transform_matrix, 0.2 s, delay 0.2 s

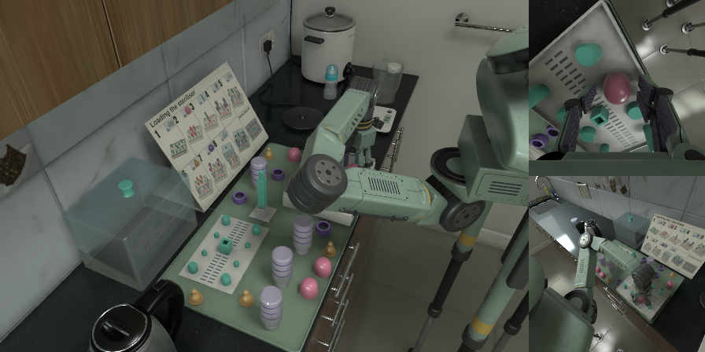R 453 -192 945, 0 0 -100, -71 71 0, 62. Base. Camera 461 786 1701, 20 -75 -64, -97 -24 -2
matrix: -0.706 -0.708 -0.001 0.453 -0.708 0.706 0.001 -0.192 0.000 0.001 -1.000 0.945; gripper: 0.062
base: 0.000 0.000 0.000

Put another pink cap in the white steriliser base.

matrix: -0.706 -0.708 0.000 0.453 -0.708 0.706 0.001 -0.192 0.000 0.001 -1.000 0.961
